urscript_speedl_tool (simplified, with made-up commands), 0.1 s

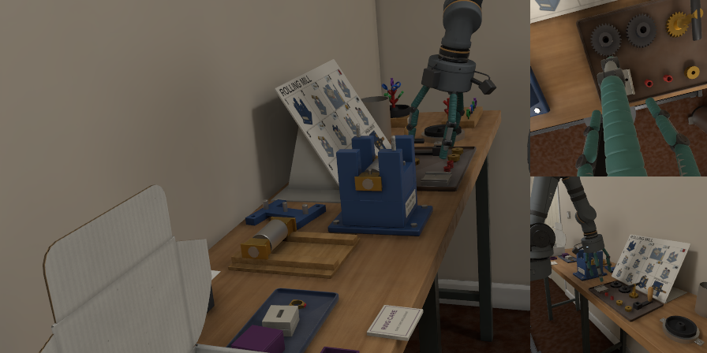R 338 417 1522, -21 97 11, -9 -13 99, 95. Base. Camera 511, -3 28 96, 99 12 0

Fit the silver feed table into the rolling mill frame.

speedl(in_tool([-0.033, -0.011, 0.118, 0.01, 0.00, -0.02]), a=5)
rq_move(66)
set_base([0.000, 0.000, 0.00])
